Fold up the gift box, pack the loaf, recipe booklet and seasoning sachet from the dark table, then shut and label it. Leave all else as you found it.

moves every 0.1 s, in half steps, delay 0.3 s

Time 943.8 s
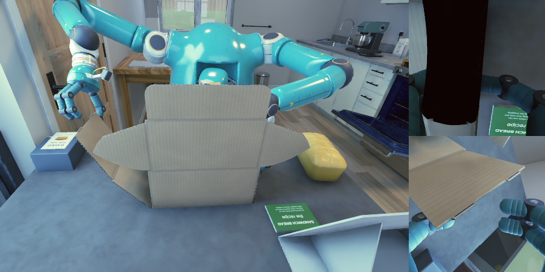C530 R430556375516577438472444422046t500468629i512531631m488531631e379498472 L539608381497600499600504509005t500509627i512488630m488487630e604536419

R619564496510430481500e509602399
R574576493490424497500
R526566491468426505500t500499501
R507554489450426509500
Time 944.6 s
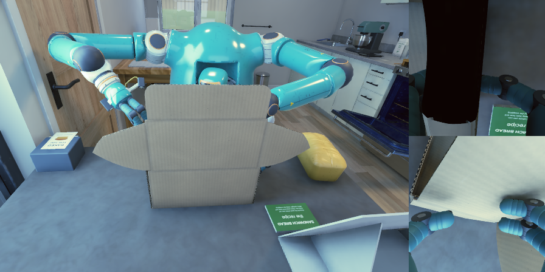C530 R464570375566570472544434438047t500467630i512531630m488531631e378531449 L539608381496600499600504509005t500509627i512488630m488487630e604536419

R531550487482404540500
R527556493493440558500i500500501
R518560498495478565500
R510540499495496546500t500501501
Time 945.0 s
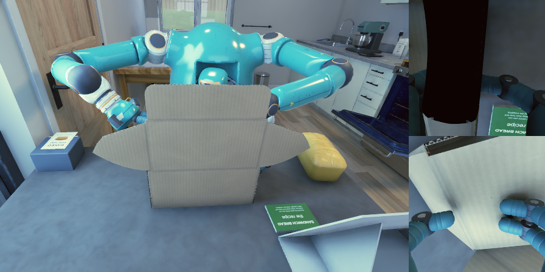C530 R469580374562578501578438501046t500468629i512531630m488531631e390543433 L539608381496600499600504509005t500509627i512488630m488487630e604536419

R504516499
hold
Rt500503500
Rt500501501
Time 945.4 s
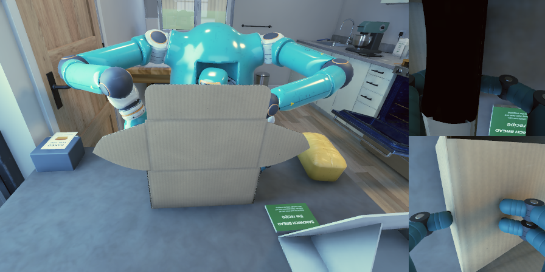C530 R471588373534594504593466511048t500466630i512531631m488531630e398541423 L539608381496600499600504509005t500509627i512488630m488487630e604536419

R506528500498502524500t500504500i500497499m500497499
R511568502494502561500
R509568501495502563500
R501540497496502536500t500504499
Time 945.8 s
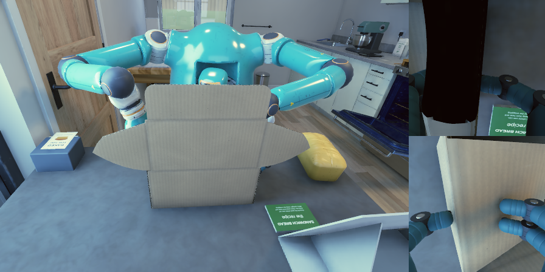C530 R471590374528596503595472510047t500467630i512531630m488531630e400541422 L539608381497600499600504509005t500509627i512488630m488487630e604536419

R495520498t500505499
R490514497498500505500t500506498i500498500m500498500
R489514498t500507498i500496500m500496500
R489512498499500504500i500495500m500495500
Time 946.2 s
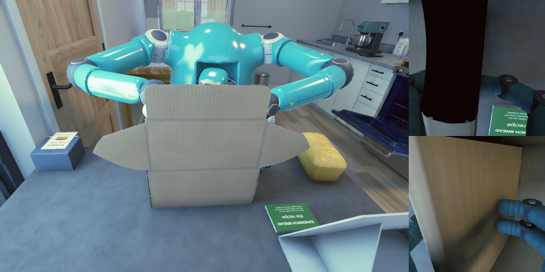C530 R470600374499600500600501510044t500468630i512529630m488529630e409542415 L539608381497600499600504509005t500509627i512488630m488487630e604536419

R489512498t500505499i500495499m500495499
R488512496499500504500t500504499i500495499m500495499
R490512497t500504499i500495499m500495499
Rt500504499i500495499m500495499
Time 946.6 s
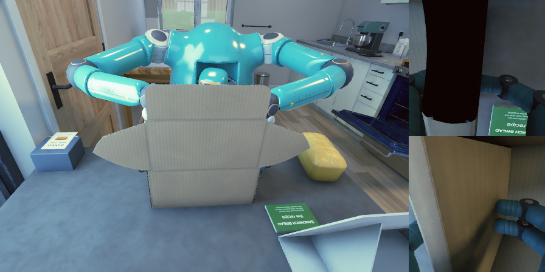C530 R468602374496600499599504510034t500474628i512525629m488525629e408543415 L539608381496600499600504509005t500509627i512488630m488487630e604536419

Rt500505499i500495499m500495499
Rt500505499i500495499m500495499
Rt500505499i500494499m500494499
Rt500506499i500493499m500493499
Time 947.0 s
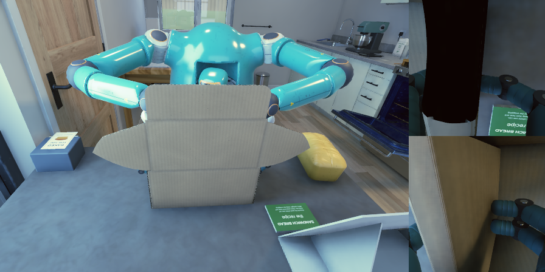C530 R467603374495600499599505510025t500479627i512521629m488521629e408543416 L539608381496600499600504509005t500509627i512488630m488487630e604536419

R499502498t500506498i500492498m500492498 L499502498500500500500
Rt500507497i500491497m500491497
Rt500508497i500491497
Rt500509496i500491497m500491497
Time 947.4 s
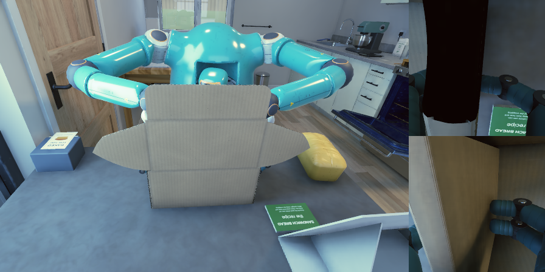C530 R467603374495600499599505510023t500480628i512520629m488520629e408543416 L539607381495600499600505509005t500509628i512488630m488488630e605536420

Rt500510496i500491497m500491497
Rt500511495i500490496m500490496
R496506499501502504500
R496506499503502501500t500512494i500489495m500489495
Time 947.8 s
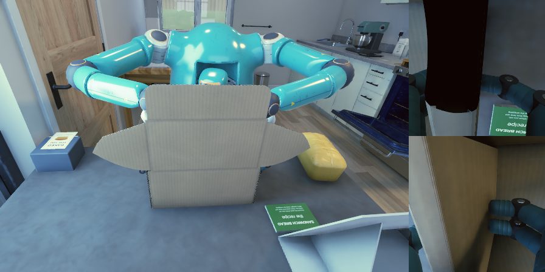C530 R467603374495600499599505510022t500480628i512519630m488519630e408543416 L539607381496600498600505509005t500510628i512488630m488488630e605536419

R496506499502500489500 Lt500490493
R496504499503500478500
R498502501501500474500i500488495m500488495
R500500500503500471500
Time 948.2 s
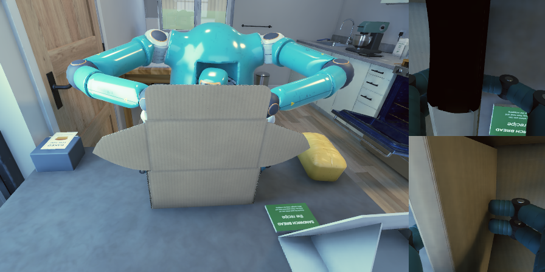C530 R467603374498600500600502510020t500482627i512519630m488519630e407543417 L539607380496600498600504509005t500510628i512488630m488488630e605536419

R503498501503500471500t500510496i500491496m500491496 L500504500
R504496499502500476500i500493498m500493498
R504498499502500487500t500510496i500493498m500493498
R504502501500500500500t500511495i500492498m500493498
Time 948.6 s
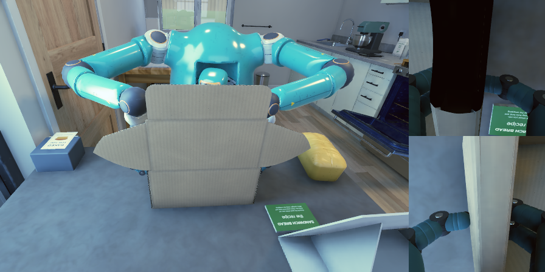C530 R466603374518598502598482509009t500486626i512512628m488512628e400545422 L540607380496600498600504509005t500510628i512489630m488488630e605536419

R504508501498500513500t500512494i500491496m500492496
R504514501498500524500t500512494m500491496
R504520501499500528500
R504524501499500528500i500492497m500492497
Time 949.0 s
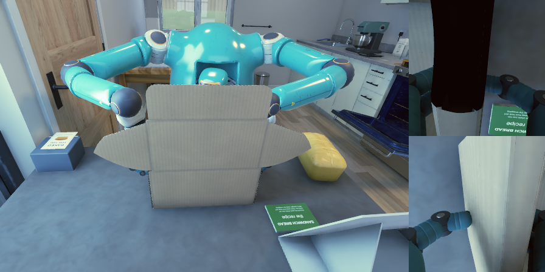C530 R466603373519598501598481509007t500487627i512510629m488511629e400545423 L540607380496600498600504509005t500510628i512489630m488489630e605536420

R503528501499500528500i500492497m500492497
R503528501500500523500
R503526501501500515500
hold
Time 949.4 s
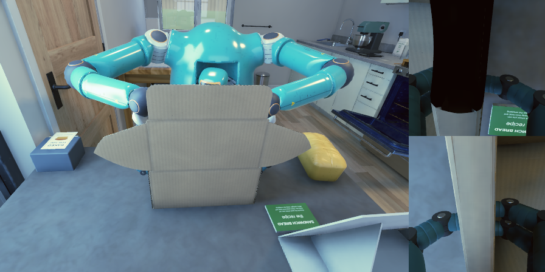C530 R466604373499600499600501509005t500488626i512510628m488510628e406544417 L540607380496600498600504509005t500510628i512489630m488489630e605536420

hold
R487510500 L482490498
R470504500 L466480495
R451504498 L449480493t500489492i500510495
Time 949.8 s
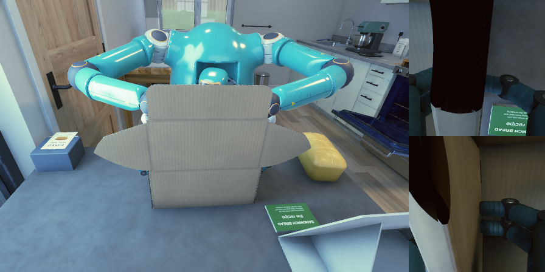C530 R466605373493600499599507509005t500487626i512509628m488509628e409544416 L540607380496600498600504509005t500510628i512489630m488489630e605536420

R441506500 L439488496
R445506500 L442496499
R458506500 L453498500
R477506500 L472500499
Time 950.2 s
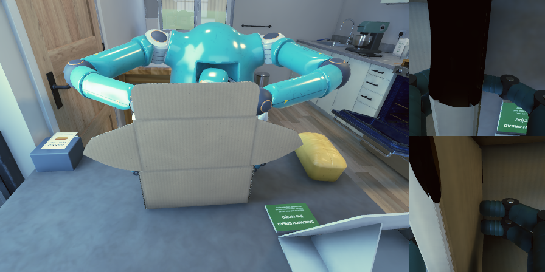C530 R457605373494600499599506509005t500488627i512510629m488510629e403543419 L531605379497600499600503509005t500511628i512489631m488489631e598535416

hold
hold
R501506502
Rt500508495
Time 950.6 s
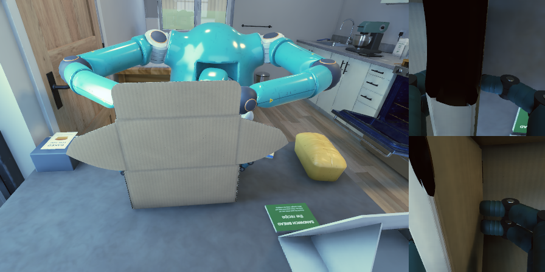C530 R452605373493600499599507509005t500488627i512510629m488510629e399542422 L525604379497600499600503509005t500511628i512489631m488489631e592536415

Rt500504504i500497502m500497502
Rt500486516i500520517m500520517
Rt500458521i500548520m500548520
Rt500446514i500560513m500560513
Rt500456504i500545502m500545502
Rt500476498m500523497
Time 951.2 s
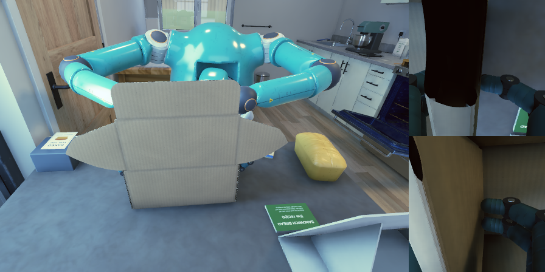C530 R452605373493600500599507509037t500473643i512528645m488528645e400542422 L525604379497600499600503509005t500511628i512489631m488489631e592536415

Rt500488497i500509498m500509498
Rt500493498
R500498500t500501499i500497500m500497500 L499498498t500491493i500508496m500508496
R500474500t500504500i500495500m500495500 L497486491500504500500t500497498i500503499m500503499
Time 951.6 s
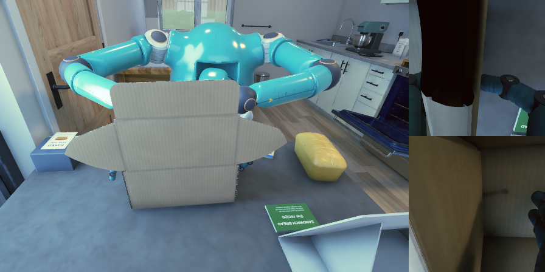C530 R452605373493600499599507509126t500429647i512572647m488573647e400542422 L525604379497600498600503509005t500511628i512489631m488489631e592536415

R500448500t500504499 L492476484501506502500t500501500i500499500m500499500
R501436502t500504499i500497499m500497499 L493482487501504502500t500502500i500498500m500498500
R499438503t500501500i500499500m500499500e497464499 L497486497500502500500t500503500i500497500m500497500
R500436500t500509503i500493502m500493502 L501448502t500504500i500496499m500496499
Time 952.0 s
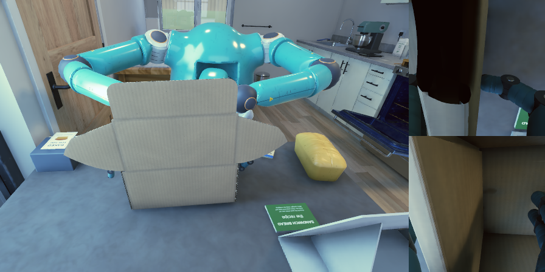C530 R452599373493600499599507509122t500430646i512569647m488569647e399539422 L524601377496600499600504506006t500512628i512489631m488488631e591534414

R500434500t500502501i500498501m500498501 L501398502t500513501i500489499m500489499e506440498
R501436502t500510502i500492502m500492502 L499376504t500519503i500483501m500483501e502428499
R499438503t500498499i500502499m500502499 L505378507t500520508i500475512m500476512e504434505
R494436502t500506501i500496501m500496501 L531394517t500525516i500474516m500474516e528444513
